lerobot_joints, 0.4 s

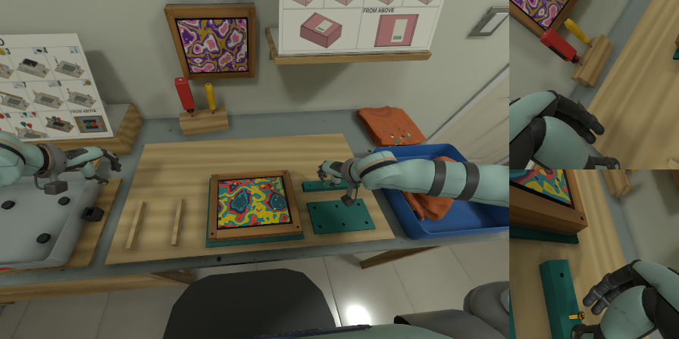R joints 47 81 -65 129 51 -59 60, 423 -270 66, 7 -21 -98, 86 50 -4, 22, tips 13 22 104, 18 56 105, 4 57 105. L joints 58 105 -67 127 83 -39 41, 425 339 168, 0 0 -100, -94 35 0, 28, tips 13 -19 105, 18 -60 106, 3 -59 105. Torso joints 256. Base. Camera 127 -6 572, 57 -6 -82, -8 -100 1
{"right_j1.pos": 46.9, "right_j2.pos": 81.2, "right_j3.pos": -65.0, "right_j4.pos": 128.7, "right_j5.pos": 51.1, "right_j6.pos": -59.2, "right_j7.pos": 59.9, "right_grip.pos": 27, "right_thumb_x.pos": 12.6, "right_thumb_y.pos": 22.4, "right_thumb_z.pos": 104.4, "right_index_x.pos": 18.1, "right_index_y.pos": 56.3, "right_index_z.pos": 105.2, "right_middle_x.pos": 3.7, "right_middle_y.pos": 56.7, "right_middle_z.pos": 105.1, "left_j1.pos": 58.2, "left_j2.pos": 104.5, "left_j3.pos": -67.3, "left_j4.pos": 127.1, "left_j5.pos": 83.3, "left_j6.pos": -39.0, "left_j7.pos": 41.3, "left_grip.pos": 35, "left_thumb_x.pos": 13.1, "left_thumb_y.pos": -19.0, "left_thumb_z.pos": 104.8, "left_index_x.pos": 17.9, "left_index_y.pos": -59.7, "left_index_z.pos": 105.6, "left_middle_x.pos": 3.2, "left_middle_y.pos": -59.5, "left_middle_z.pos": 105.4, "t1.pos": 256.0, "forward.pos": 0.0, "left.pos": 0.0, "turn_left.pos": 0.0}

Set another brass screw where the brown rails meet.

{"right_j1.pos": 45.7, "right_j2.pos": 79.1, "right_j3.pos": -65.4, "right_j4.pos": 126.9, "right_j5.pos": 48.9, "right_j6.pos": -58.8, "right_j7.pos": 60.0, "right_grip.pos": 10, "right_thumb_x.pos": 12.6, "right_thumb_y.pos": 29.4, "right_thumb_z.pos": 104.4, "right_index_x.pos": 18.1, "right_index_y.pos": 48.5, "right_index_z.pos": 105.3, "right_middle_x.pos": 3.7, "right_middle_y.pos": 48.8, "right_middle_z.pos": 105.1, "left_j1.pos": 58.2, "left_j2.pos": 104.5, "left_j3.pos": -67.3, "left_j4.pos": 127.1, "left_j5.pos": 83.3, "left_j6.pos": -39.0, "left_j7.pos": 41.3, "left_grip.pos": 35, "left_thumb_x.pos": 13.3, "left_thumb_y.pos": -19.2, "left_thumb_z.pos": 104.9, "left_index_x.pos": 17.9, "left_index_y.pos": -59.7, "left_index_z.pos": 105.6, "left_middle_x.pos": 3.3, "left_middle_y.pos": -59.9, "left_middle_z.pos": 105.3, "t1.pos": 256.0, "forward.pos": 0.0, "left.pos": 0.1, "turn_left.pos": 0.0}
